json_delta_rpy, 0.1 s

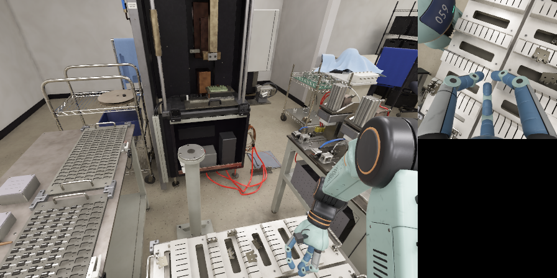R 305 -135 887, -35 39 -85, 92 -4 -39, 16, tips 0 -16 146, 14 8 147, -14 8 147. Base. Camera 60 193 1550, 82 -16 -54, -19 -98 0

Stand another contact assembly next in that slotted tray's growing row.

{"arm": {"position": {"x": 16.3, "y": 14.2, "z": -3.2}, "rotation": {"roll": 3.1, "pitch": -6.9, "yaw": 4.4}, "grip": 0.12}}
